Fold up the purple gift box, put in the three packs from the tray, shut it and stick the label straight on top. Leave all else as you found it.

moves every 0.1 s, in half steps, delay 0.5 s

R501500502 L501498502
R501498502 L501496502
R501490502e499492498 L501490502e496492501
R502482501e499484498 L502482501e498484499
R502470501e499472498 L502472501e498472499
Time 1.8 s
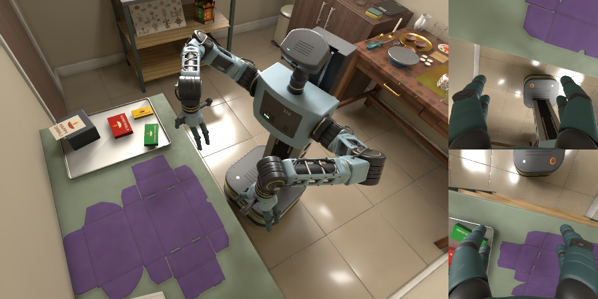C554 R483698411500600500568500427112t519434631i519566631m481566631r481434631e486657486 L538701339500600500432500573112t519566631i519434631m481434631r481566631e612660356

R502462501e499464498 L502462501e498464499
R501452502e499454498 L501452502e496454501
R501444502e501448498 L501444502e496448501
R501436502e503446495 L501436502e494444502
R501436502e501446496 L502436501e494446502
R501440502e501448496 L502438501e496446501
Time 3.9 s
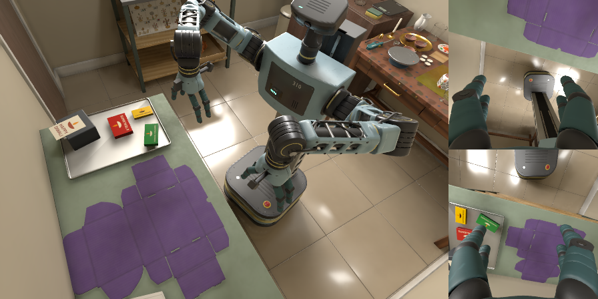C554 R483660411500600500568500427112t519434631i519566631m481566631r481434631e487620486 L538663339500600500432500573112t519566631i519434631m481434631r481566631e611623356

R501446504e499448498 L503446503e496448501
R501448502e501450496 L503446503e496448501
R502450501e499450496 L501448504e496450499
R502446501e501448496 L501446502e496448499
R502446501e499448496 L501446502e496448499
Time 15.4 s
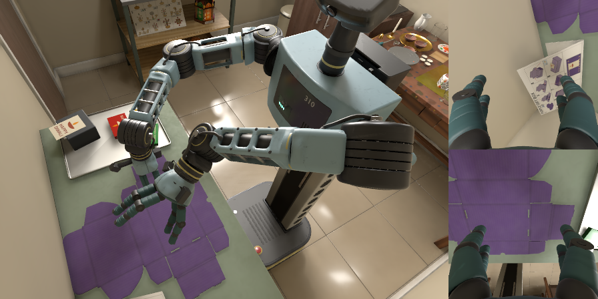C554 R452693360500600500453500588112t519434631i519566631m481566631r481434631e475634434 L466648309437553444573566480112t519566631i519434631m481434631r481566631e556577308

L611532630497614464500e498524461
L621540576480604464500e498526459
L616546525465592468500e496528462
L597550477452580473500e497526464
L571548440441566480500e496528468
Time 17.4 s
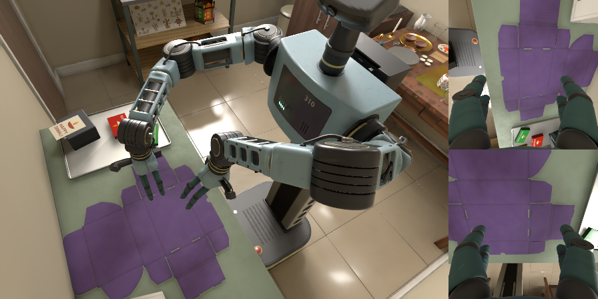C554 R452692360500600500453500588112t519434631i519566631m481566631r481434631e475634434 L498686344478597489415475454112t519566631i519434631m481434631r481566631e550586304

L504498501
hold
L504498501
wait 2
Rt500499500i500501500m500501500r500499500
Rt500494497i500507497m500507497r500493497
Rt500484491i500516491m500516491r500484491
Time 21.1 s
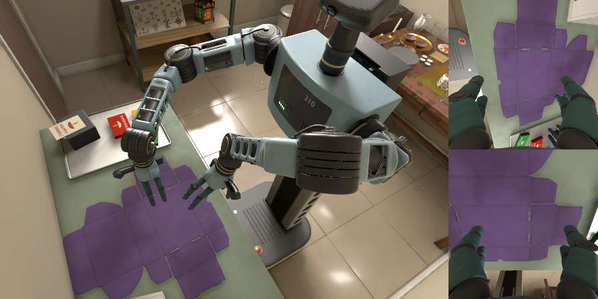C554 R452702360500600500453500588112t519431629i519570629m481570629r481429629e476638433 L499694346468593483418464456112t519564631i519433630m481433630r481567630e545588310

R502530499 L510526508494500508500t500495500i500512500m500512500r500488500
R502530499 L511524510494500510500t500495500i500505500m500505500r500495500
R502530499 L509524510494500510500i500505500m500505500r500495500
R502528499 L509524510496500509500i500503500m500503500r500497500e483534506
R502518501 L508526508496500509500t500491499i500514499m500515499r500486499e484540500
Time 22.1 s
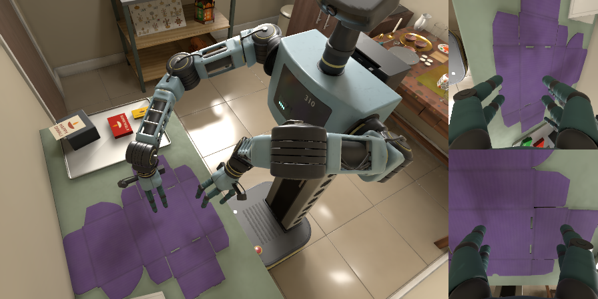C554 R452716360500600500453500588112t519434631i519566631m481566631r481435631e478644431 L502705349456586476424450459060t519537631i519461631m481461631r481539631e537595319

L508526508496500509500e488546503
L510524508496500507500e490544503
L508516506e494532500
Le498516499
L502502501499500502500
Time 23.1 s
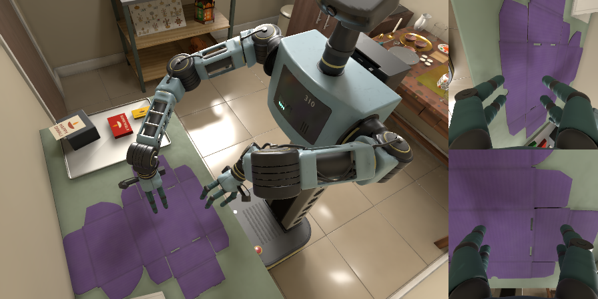C554 R452718361500600500453500588112t519434631i519566631m481566631r481434631e478645431 L504715352446579471430439463058t519537631i519463631m481463631r481537631e532613320

hold
hold
R502498499
hold
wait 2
R504524501
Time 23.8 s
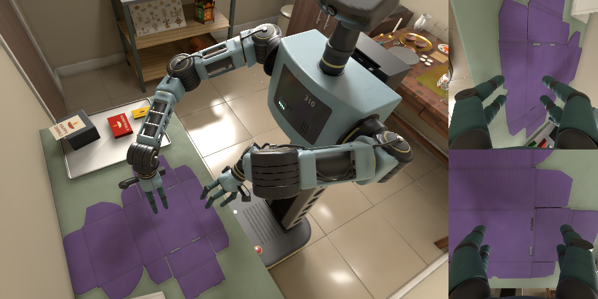C554 R452718360500600500453500588112t519434631i519566631m481566631r481434631e478645430 L504715352446579470431438463058t519537631i519463631m481463631r481537631e532613320

R505548503
R505554503
R502542501
R504530499
R504524499
R502522501
R502522501
hold
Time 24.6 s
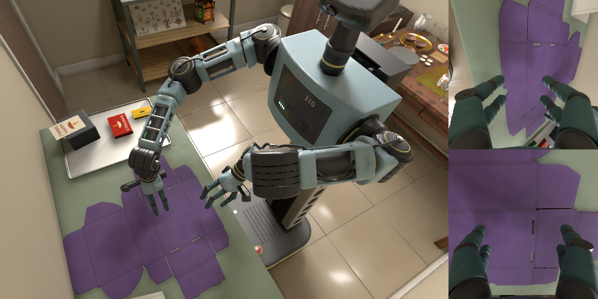C554 R453724361500600500453500588112t519434631i519566631m481566631r481434631e479647429 L504715352446579470431438463058t519537631i519463631m481463631r481537631e532613320

Ri500499500m500499500
hold
hold
Ri500498501m500498501
Rt500501501
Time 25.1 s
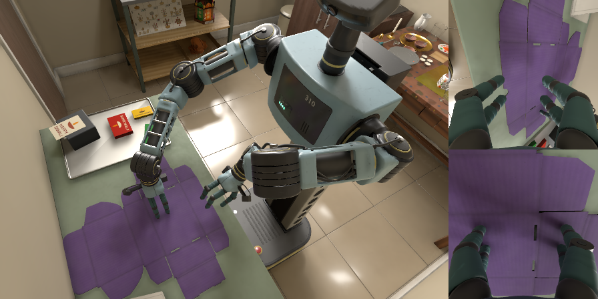C554 R453729360500600500453500588112t519434631i519567631m481567631r481434631e480649428 L505715352446578470431438463058t519537631i519463631m481463631r481537631e532613320

hold
Rr500502501
Rt500505502i500492503m500492503r500508503 L498500499
Rt500506502i500491503m500491503r500509503
Ri500492503m500492503r500507503
Rt500504501i500494502m500494502r500506502
Rt500503501r500505502
Ri500495502m500495502
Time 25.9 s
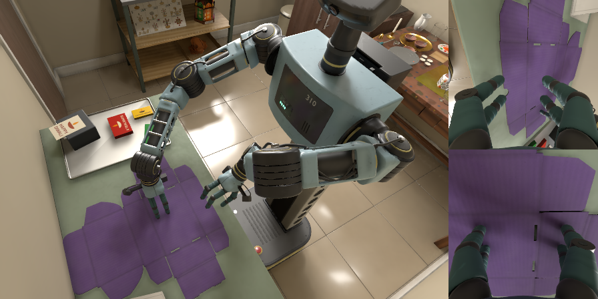C554 R453729360500600500453500588112t519434631i519567631m481567631r481434631e480649427 L505715352446578470431438463058t519537631i519463631m481463631r481537631e532613320

R512516507r500504501 L517500510e500512492
R529516517 L548500527e501546481
R546516527 L577500542e499564482
R558516532 L594498550e498576494
R559516534t499502501i500496502m500496502 L580496545e499568498
R556516533r500503501 L551498528500500500500
R554516533501500498500t499501500i500497501m500497501r500502501 L520500511
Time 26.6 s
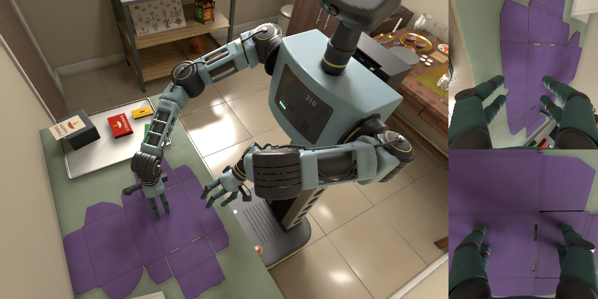C554 R453729360500600499453500588112t519434631i519567631m481567631r481435631e480649428 L505715353446579470431438463058t519537631i519463631m481463631r481537631e532613319

R554516531m500498501
R546516527i500498501
Rr500502501
R518516512r500501501
hold
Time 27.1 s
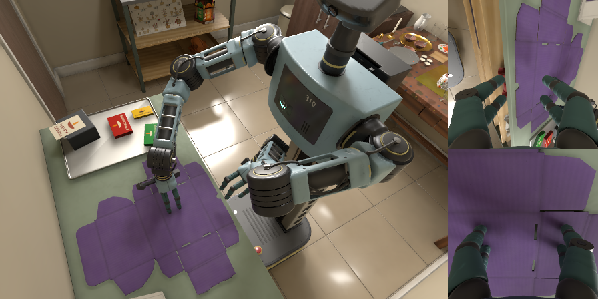C554 R463729366499600499453500588112t519434631i519567631m481567631r481434631e479650436 L521714361446579471431438463058t519537631i519463631m481463631r481537631e532627318

hold
Rt500500501 L496538491500504500500
L489574482500506500500
L485588483e509552494
Rt499501500 L486574487502504499500e515556486
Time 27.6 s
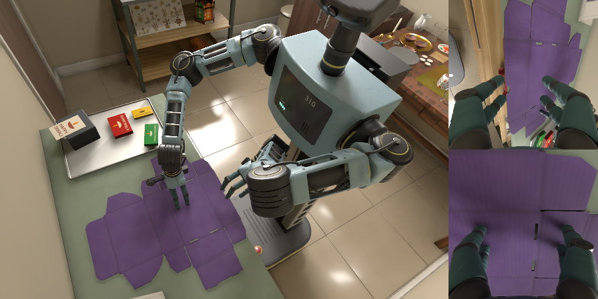C554 R469729369499600499453500588112t519434631i519568631m481567631r481434631e479650441 L521714361446579471431438463058t519537631i519463631m481463631r481537631e532628318

L480546487
L475522484
L476496488
L483476492
L483452492503500495500
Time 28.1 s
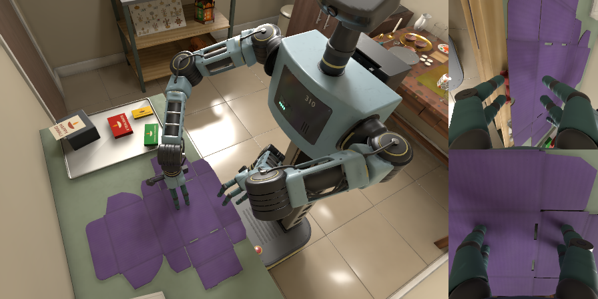C554 R469729369499600499453500588112t519434632i519567631m481567631r481433631e479650442 L519726359445579472430438465058t519537631i519463631m481463631r481537631e532633318

L476434488506500490500
L459428478509500481500i500501500m500501500
Re504508499 L444434469514500474500e524416442
L431450464516500467500i500505500m500505500
L421468461518500466500i500507500m500507500
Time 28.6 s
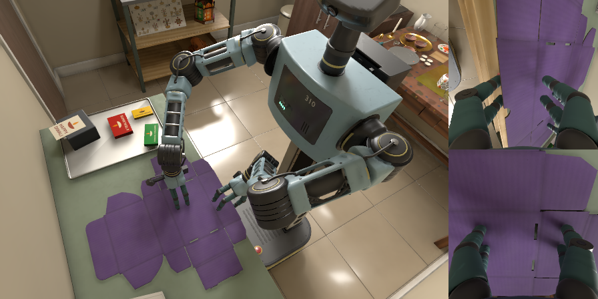C554 R469729369499600499453500588112t519434631i519567631m481567631r481433631e479650442 L515728357445579473429439465058t519537631i519463631m481463631r481537631e534636315

L415488460518500466500
L415502460517500469500i500508500m500508500
L427514465513500478500i500508500m500509500
L445520473i500508500
L464516482m500508499
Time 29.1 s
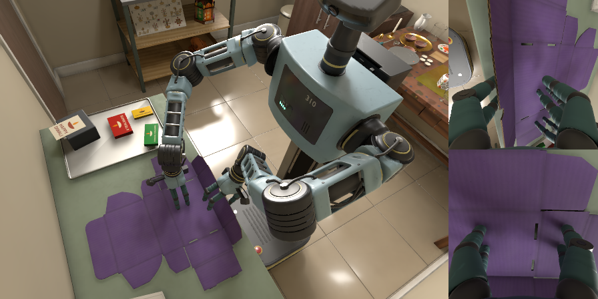C554 R469729369499600499453500588112t519434631i519567631m481567631r481433631e479650441 L505715351460590480420456460062t519537631i519459631m481458631r481537631e538621304

L479512489i500508499m500508499
L488508495
L496502499
L515490509499498504500
L534480518496498507500
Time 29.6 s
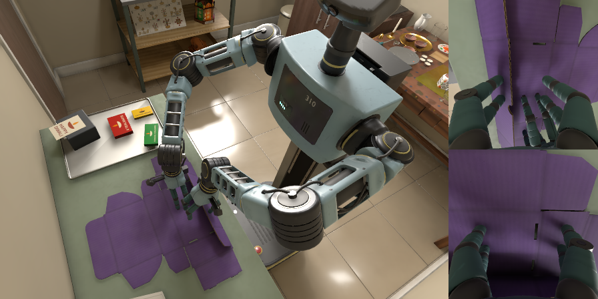C554 R469729369500600500453500588112t519434631i519568631m481567631r481433631e479650442 L492716345477597489413475457059t519537631i519461631m481461631r481537631e540620300

L550476526493500512500m500505500e501472502
L553482528490500517500i500503500
L539490521i500501500m500501500
L521496511496500507500i500499501
Li500498501m500498501
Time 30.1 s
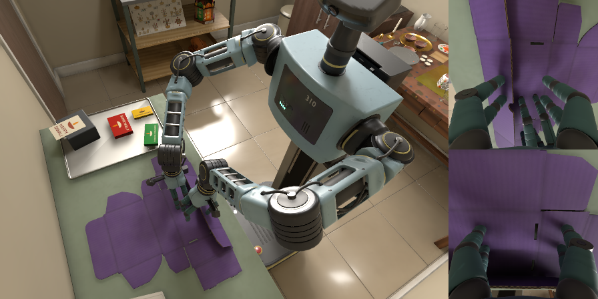C554 R469729369500600500453500588112t519434631i519568631m481567631r481433631e479650441 L491717345477597489414474457055t519537631i519465631m481465631r481537631e540621300

Li500497501m500498501
Lm500497501
Li500498500
Li500498500m500498500
Li500497500m500498500
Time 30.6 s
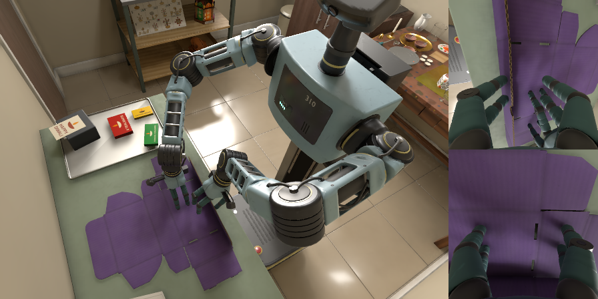C554 R469729369499600500453500588112t519434631i519567631m481567631r481433631e479650441 L499714349469594484416465458053t519537631i519468631m481468631r481537631e540617301

L522484490t500512500i500485499m500486499r500512500
L557458473501500498500i500484499m500484499
L583450437503500495500t500509500i500489499m500485499e567448431
L586460401504500493500i500497500m500495500e603464403
L581480375504500493500m500501500e637502385
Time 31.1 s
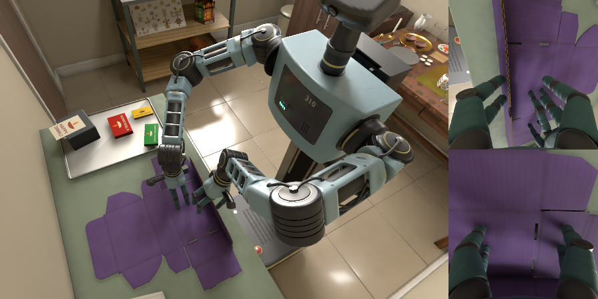C554 R469729369500600500453500588112t519434631i519568631m481567631r481433631e479650442 L499714349469594484416465458057t519537631i519464631m481463632r481537631e540617301

L579496368504498493500e671546381
L567504394502498493500i500501500m500503500e652552411
L543506437e594538455
Le537516484
L501502498498500499500
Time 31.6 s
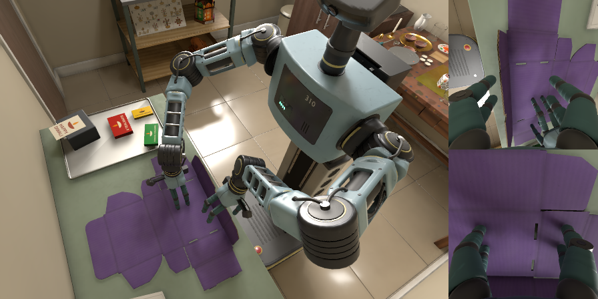C554 R469729369499600500453500588112t519434631i519567631m481567631r481433631e479650441 L511706337470595486415467458082t519548631i519450631m481448631r481548631e550610290

hold
hold
L497524497e499524498
Re504508499 L491564490498502501500e494554500
R506516507 L481596484e492578502
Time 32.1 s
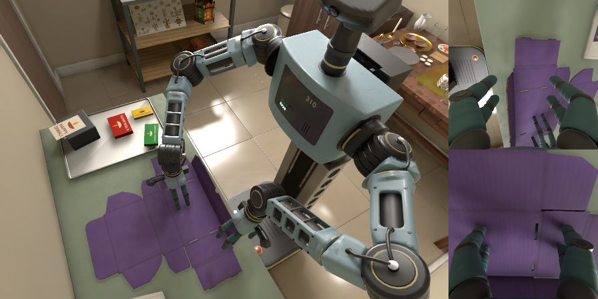C554 R470729369500600499453500588112t519434631i519568631m481567631r481433631e479650442 L521707320473596488415471457081t519548631i519451631m481451631r481549631e576617273

L472604480e482574509
L460574475502502501500
L448528466507500502500
L434492470515500500500
L425480480522500496500
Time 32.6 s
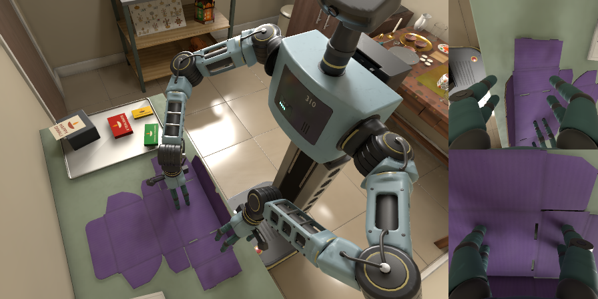C554 R470729369499600500453500588112t519434631i519568631m481567631r481433631e479650442 L520713319474596487414471458081t519548631i519451631m481451631r481549631e575621273

L420484502527502493500
L420488525529502490500
L432494547526504489500m500502501
L447502566519504485500m500503501e433512538
L468510577514504484500e434516542
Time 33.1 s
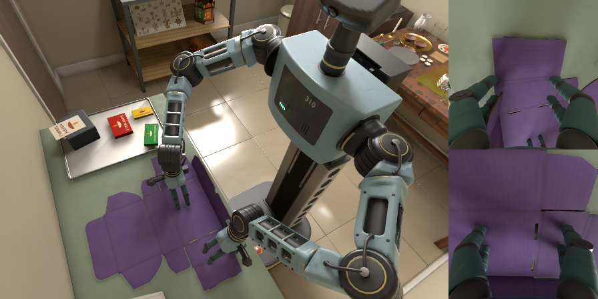C554 R470729369499600500453500588112t519434631i519568631m481567631r481433631e479650442 L510723313474596492414473457081t519548631i519451631m481450631r481549631e573630274

L486518582510502483500m500503500
L505520573507502486500
L515520558
L518514539
L517510525m500499500
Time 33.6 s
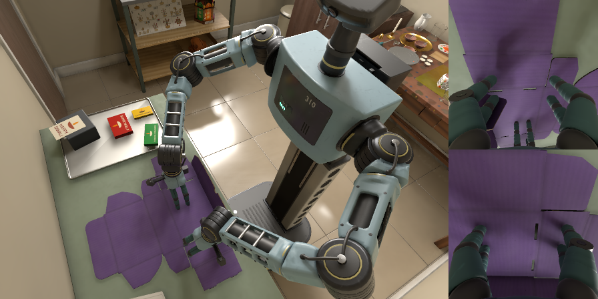C554 R470729369500600500453500588112t519434631i519568631m481567631r481433631e479650442 L496722319482598509411488455081t519548631i519451631m481450631r481549631e563630279

L512506513m500498500
hold
Lm500497500
hold
L492492484501500502500
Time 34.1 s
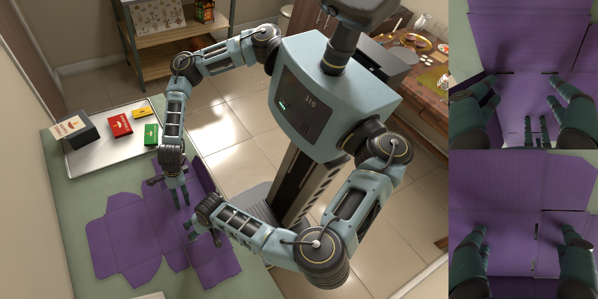C554 R470729369500600500453500588112t519434631i519568631m481567631r481433631e479650442 L497726334491599514410498456081t519548631i519451631m481454631r481549631e554633286

L478480456499500504500m500497499
L479472429496498509500
L494472415492496517500m500497499
L509454423492496517500m500499500
L514420445t500499500i500502500m500502500r500499500e554450463
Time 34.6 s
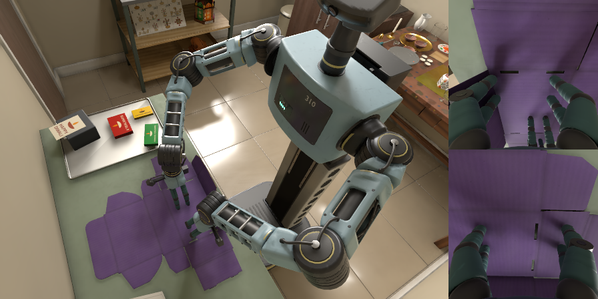C554 R470729369500600500453500588112t519434631i519568631m481567631r481433631e479650442 L498726335491599514410498456081t519548631i519451631m481453631r481549631e554634286

L513402463502490501500t500489500i500512500m500513501r500488500
L510406475514476492500t500496500i500507500m500508501r500494500
L502430477525462485500t500488499i500519499m500520499r500481499
L493454473532450481500t500495500i500505500m500504500r500496500
L484474469538444478500t500498500i500503500m500502500r500498500
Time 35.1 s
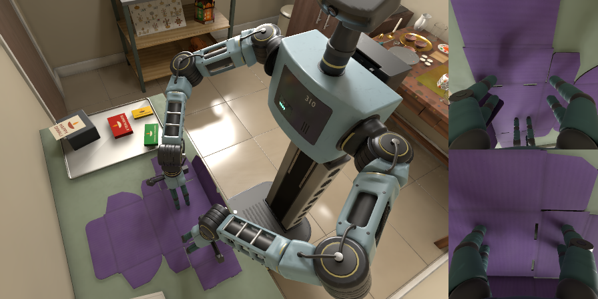C554 R470729369500600500453500588112t519434631i519568631m481567631r481433631e479650442 L495721321483598511411490455081t519548631i519451631m481450631r481549631e562630280

L479486466540440477500t500500501i500497500r500502500
L476494465540440477500t500499500
L474500463538440480500t500499500
L472506466538442480500
L471512468538442480500
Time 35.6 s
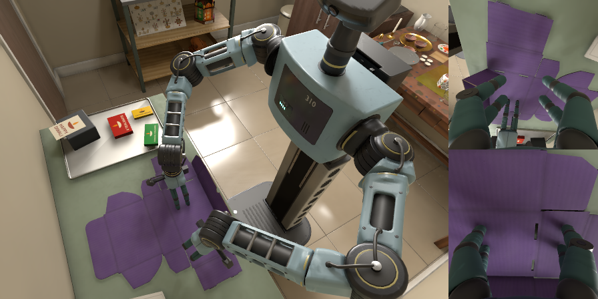C554 R470729369500600500453500588112t519434631i519568631m481567631r481433631e479650442 L496703313485597520424502435055t519537631i519466631m481465631r481535631e570623275

L472520472538440480500
L474524478536440480500
L473530484536440480500
L475534490536440480500
L473538493536442480500
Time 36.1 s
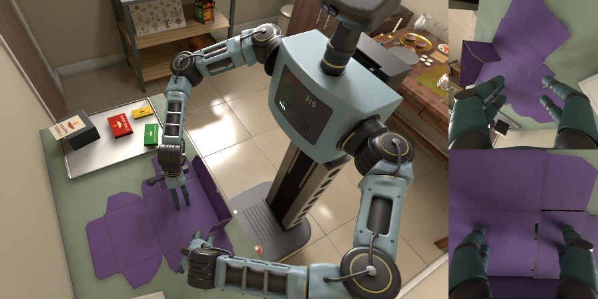C554 R470729369500600500453500588112t519434631i519568631m481567631r481433631e479650442 L491702307488591540458532415057t519537631i519463631m481463631r481537631e570628275

L472542495534444481500
L477536498528458487500
L487522499514476492500
L496508501506490498500
hold
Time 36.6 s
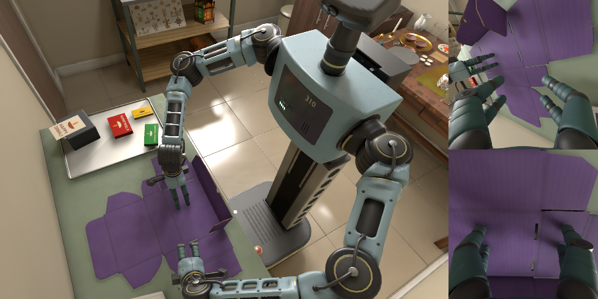C554 R470729369500600500453500588112t519434631i519568631m481567631r481433631e479650442 L484708302478578559509562422057t519537631i519463631m481463631r481537631e567636278

hold
hold
hold
hold
L502498506
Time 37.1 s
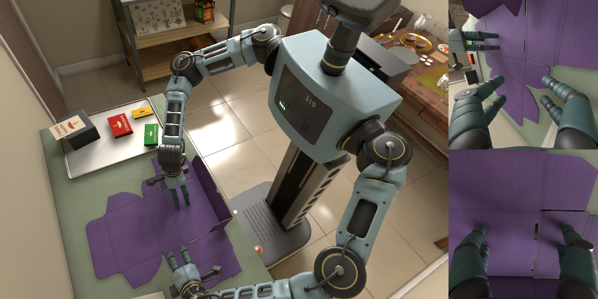C554 R470729369500600500453500588112t519434631i519568631m481567631r481433631e479650442 L481714301470571564531571437057t519537631i519463631m481463631r481537631e565642281

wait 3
L500530506
L499556511
L499560513
L497540511
L493520514
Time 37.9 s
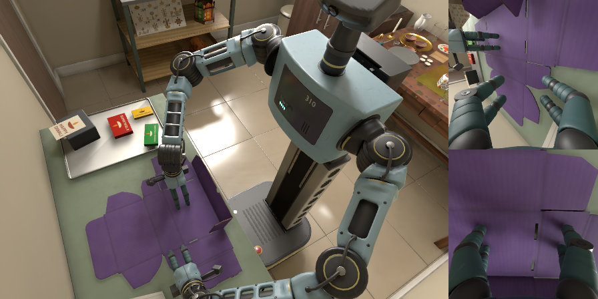C554 R470729369500600500453500588112t519434631i519568631m481567631r481433631e479650442 L481714302469571564531571436057t519537631i519463631m481463631r481537631e566642280

L491508521
L492502519
hold
L497494513t500501500r500501500
L497484513
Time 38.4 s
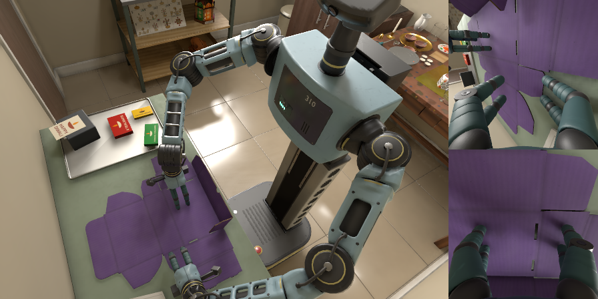C554 R470729369500600500453500588112t519434631i519568631m481567631r481433631e479650442 L480722303469570564531571437057t519537631i519463631m481463631r481537631e563647284

L496472516
L494460516t500498500r500498500
L490452525t500495500i500506500m500505499r500493500
L484448535t500492500i500510500m500509499r500489500
L478450549500500500500m500509499e486468495
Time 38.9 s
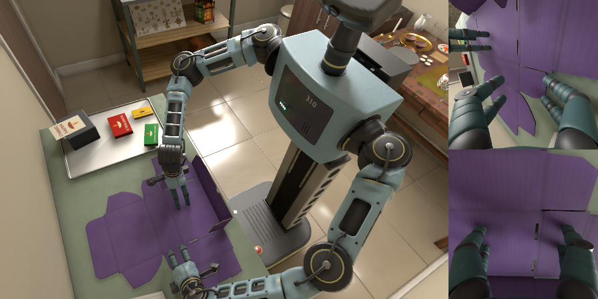C554 R470729369500600499453500588112t519434631i519568631m481567631r481433631e479650442 L479722305469571563531570436059t519538631i519463631m481463631r481538631e562647284

L471456563499500498500t500491500i500507499m500507499r500487499
L464472578497500497500t500490499i500505499m500506499r500487499
L462490582495500497500i500504499r500490499
L463512578493500498500t500501501i500499500m500499500r500499500
L468528568493500496500t500506502i500496501m500496501r500505501
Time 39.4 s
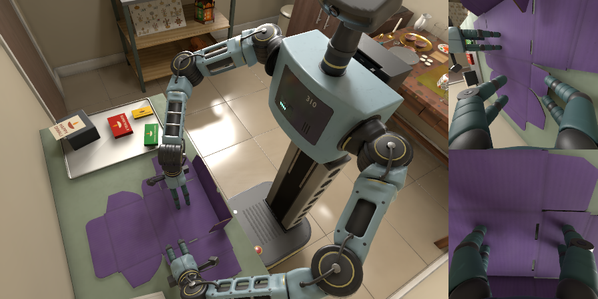C554 R470729369500600499454500589112t519435631i519569630m481568631r481434631e479650442 L478713308469572563531570436054t519540631i519469631m481468631r481539631e564643281

L472544559491500496500t500509502i500494501m500494501r500507501
L476556550490500494500i500494501m500494501r500509502
L484560535t500511501i500495500m500495500r500510501
L490548523t500505501i500496500m500496500r500507501
L495532514t500506500i500494500m500495500r500506500
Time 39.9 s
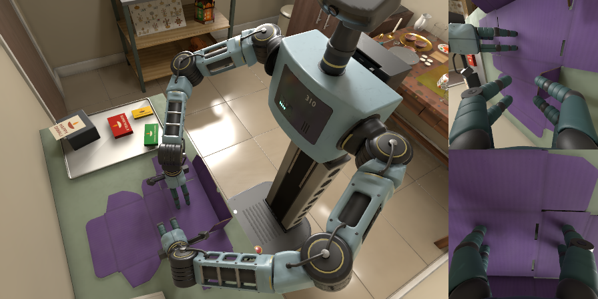C554 R470729369500600499454500589112t519434631i519568630m481568631r481433631e479650442 L471709323471575559533566432034t519525629i519474630m481474630r481524629e557637284

L498520507t500506500
L499510504t500505500i500497500r500503500
L500500500t500504500
L504480493t500503501
L509456481502500501500
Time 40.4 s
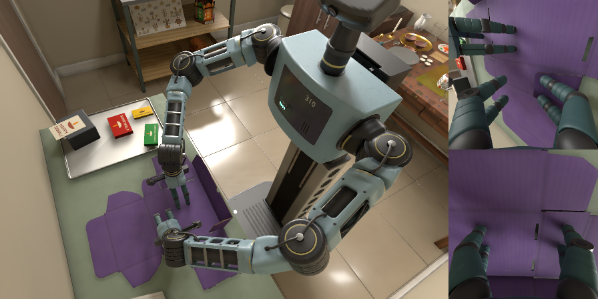C554 R470729369500600500454500589112t519434631i519568631m481567631r481433631e479650442 L467720331474579556535562429051t519534631i519467631m481467631r481533631e549641292

L517440469505500505500
L522438459510500506500t500507500i500493500m500492500r500507500
L532432448514500507500t500520499i500481500m500481500r500519500
L544430439519500508500t500517499i500480500m500480500r500520500
L563442434521502509500t500510499
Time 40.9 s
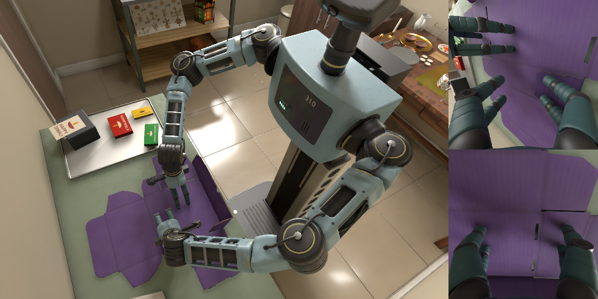C554 R470729369500600500454500589112t519434631i519568631m481567631r481433631e479650442 L467720332474579555535561429059t519539631i519463631m481464631r481536631e549642293

L584464433523502510500t500502500
L596484433523502510500
L603496436523500510500i500499500m500499500
L606500437523500510500
L606502437523500510500
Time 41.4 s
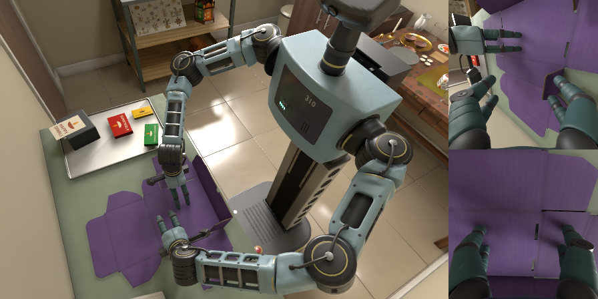C554 R470729369500600500454500589112t519434631i519568631m481567631r481433631e479650442 L473705321470572562532569435094t519557631i519447631m481447631r481553631e559636283

L606504437521502511500
L604512440521502511500
L596534450521502511500
L581554460521500511500
L552548476516500506500
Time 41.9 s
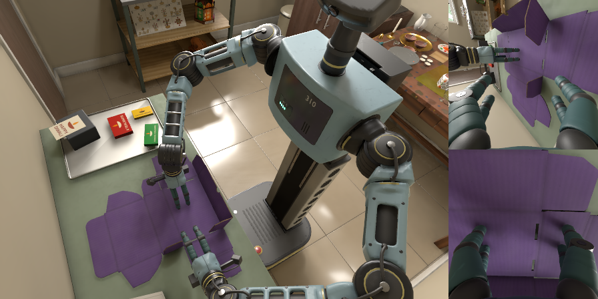C554 R470729369500600500454500589112t519434631i519568630m481568631r481433631e479650442 L491701308465560572527580446099t519557631i519443631m481443631r481557631e581638273

L524528490
L506508498
hold
hold
L497524503500502500500
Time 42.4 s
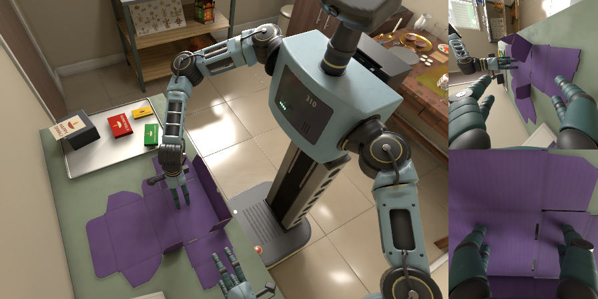C554 R470729369500600500454500589112t519434631i519568630m481568631r481434631e479650442 L514707295460543581519590461099t519557631i519442631m481442631r481557631e596641272

L495544505500504500500
L494550508
L494536508
L492518517498500501500
L490506523
L492502523
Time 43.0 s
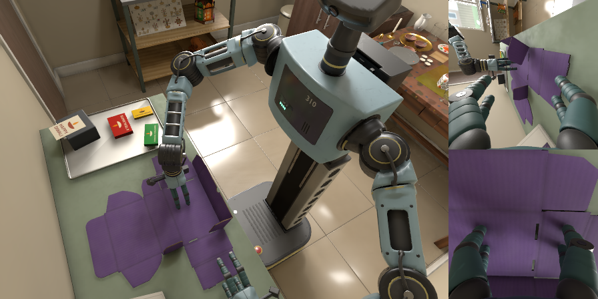C554 R470729369500600499454500589112t519434631i519568630m481568631r481434631e479650442 L516710294460541582518591463099t519557631i519442631m481442631r481557631e596644273

L493500514
L495494512
L495482512
L494468516
L492456519
